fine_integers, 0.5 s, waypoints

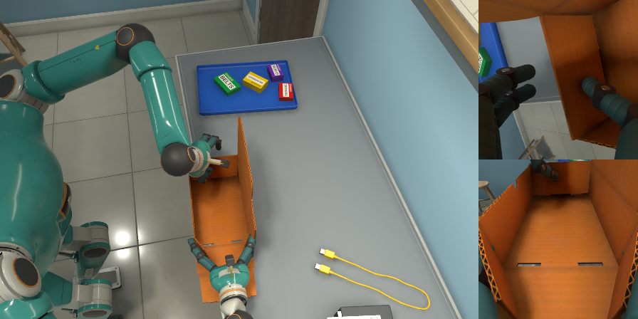R 526 -163 34, 4 97 -25, 100 -4 1, 126, tips 0 -76 145, 12 76 145, -12 75 145. L 538 52 74, 37 49 -79, -35 -71 -61, 49, tips 0 34 145, 12 -32 146, -12 -32 146. Base. Camera 466 -568 991, 13 54 -83, 98 -21 1
52581,-16327,3387,-14237,-13763,-11077,12610,0,-7637,14453,1151,7589,14498,-1152,7542,14540,53785,5169,7384,-24377,6147,-3289,4864,0,3403,14485,1151,-3153,14639,-1152,-3190,14625,0,0,0

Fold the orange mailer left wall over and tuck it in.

52649,-16362,2987,-14299,-13780,-11120,11998,0,-3440,15150,1151,4980,15198,-1151,4342,15242,54547,4686,7468,-22719,10797,-4176,4899,0,3374,14481,1152,-3173,14630,-1151,-3172,14612,-3,8,2
